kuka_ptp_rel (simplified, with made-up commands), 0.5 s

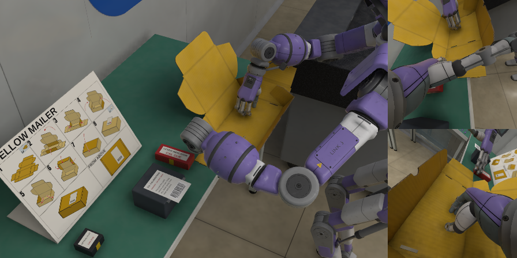R joints 72 21 -53 96 61 -82 -28, 466 9 819, -1 -16 -99, 12 98 -16, 29, tips 15 24 124, 21 66 124, 4 69 124, -12 70 121. L joints 55 55 -18 88 81 -86 -53, 474 355 842, -11 14 -98, -44 88 18, 96, tips 122 -1 31, 26 -143 97, 5 -154 102, -18 -145 98. Torso joints 407. Base. Camera 89 1122 1821, 35 -63 -69, -88 -48 -1

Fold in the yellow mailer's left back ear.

R: PTP_REL {A1 -0.07, A2 -0.01, A3 -0.04, A4 -0.12, A5 -0.09, A6 0.13, A7 -0.12}
R: GRIP(34.2)
R: SET_index({index_x 0.1, index_y 4.4, index_z 0.2})
R: SET_middle({middle_x -0.6, middle_y 1.1, middle_z 0.7})
L: PTP_REL {A1 9.55, A2 -7.21, A3 -4.51, A4 -12.77, A5 -5.82, A6 0.43, A7 -1.27}
